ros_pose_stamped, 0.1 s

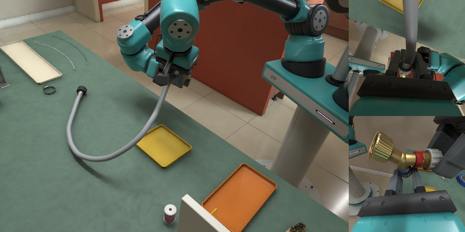R 685 -27 172, -45 89 -6, 83 44 34, 25. L 727 2 215, -16 -27 -95, 59 -80 13, 32. Camera 1038 581 617, -37 -67 -64, -90 43 6
right_pose: {position: {x: 0.6853, y: -0.0272, z: 0.1720}, orientation: {x: -0.271, y: -0.676, z: -0.455, w: 0.513}}
right_gripper: {position: 0.0252}
left_pose: {position: {x: 0.7268, y: 0.0019, z: 0.2152}, orientation: {x: 0.941, y: 0.298, z: -0.117, w: 0.105}}
left_gripper: {position: 0.0325}

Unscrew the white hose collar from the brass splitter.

right_pose: {position: {x: 0.6850, y: -0.0261, z: 0.1714}, orientation: {x: -0.272, y: -0.677, z: -0.452, w: 0.513}}
right_gripper: {position: 0.0003}
left_pose: {position: {x: 0.7266, y: 0.0019, z: 0.2152}, orientation: {x: 0.935, y: 0.319, z: -0.156, w: -0.007}}
left_gripper: {position: 0.0000}
